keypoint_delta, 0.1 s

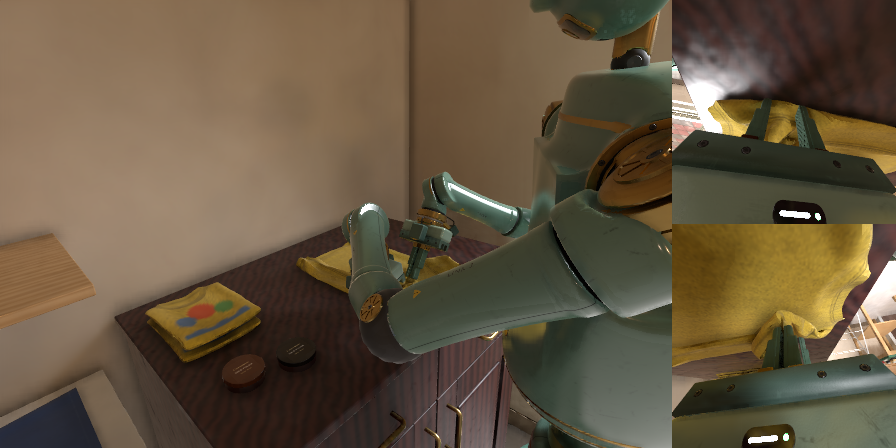R 154 436 812, -38 85 -37, 69 0 -72, 3. L 77 468 737, 17 97 17, -70 0 72, 35. Base. Camera 487, -2 35 94, 100 6 0

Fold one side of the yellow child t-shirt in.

R508506508498496492492496498 L500502500501499499501499499 B500500500
